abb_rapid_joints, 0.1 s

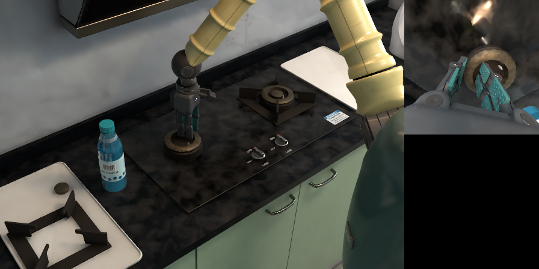R joints 158 34 -17 117 -42 -36 26, 567 -529 49, 0 0 -100, 37 93 0, 30. Torso joints 552. Base. Camera 530 749 1040, 0 -78 -62, -100 0 0
MoveAbsJ [157.6,34.5,-17.3,117.2,-41.7,-36.0,26.1], vmax, fine, tool0;
g_MoveTo 30.5;
Set_torso [551.6];
Set_base [0.0,0.0,0.0];

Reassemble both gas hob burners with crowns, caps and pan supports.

MoveAbsJ [157.5,34.5,-17.2,117.2,-41.7,-36.0,26.2], vmax, fine, tool0;
g_MoveTo 42.7;
Set_base [0.3,0.0,0.0];
